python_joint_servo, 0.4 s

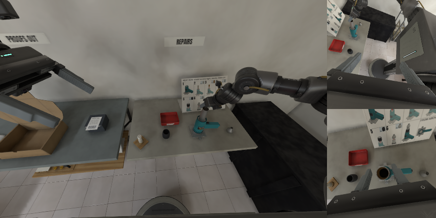R joints 97 46 -102 108 -61 -23 -43, 620 -279 1035, 54 10 -84, 18 -98 0, 57. L joints 102 59 -41 132 -66 53 -64, 314 189 1344, -10 -74 -67, -99 1 13, 110. Torso joints 798. Base. Camera 132 -1 1496, 71 -2 -71, -2 -100 0
right.servo_j([1.696, 0.800, -1.778, 1.883, -1.056, -0.398, -0.747])
right.gripper.move(0.057)
left.servo_j([1.784, 1.034, -0.716, 2.308, -1.154, 0.931, -1.115])
left.gripper.move(0.110)
torso.move(0.798)
base.move(0.000, 0.000, 0.000)

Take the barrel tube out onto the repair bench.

right.servo_j([1.647, 0.799, -1.786, 1.868, -1.013, -0.432, -0.778])
